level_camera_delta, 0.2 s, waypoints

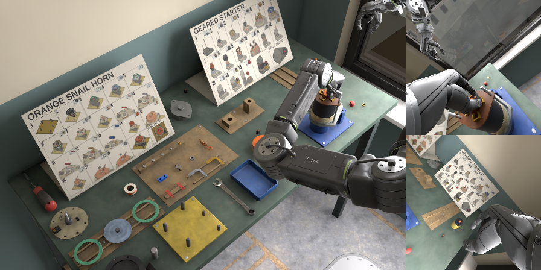R 543 892 1286, 0 100 0, -83 0 56, 15, tips 13 20 104, 13 58 106, 5 36 62, -8 34 56, -18 33 50. L 408 985 1059, 11 99 11, -71 16 -69, 0, tips 13 -30 104, 13 -48 105, 5 -38 52, -9 -36 47, -18 -35 43. Base. Camera 1164, -1 74 67, 100 1 0

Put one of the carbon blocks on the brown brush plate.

R500500500500500500501t500500500i500500500m500500500r500500500l501500499 L500501500500500500499t501490496i501510497m500500500r500500500l500500500 B500500500
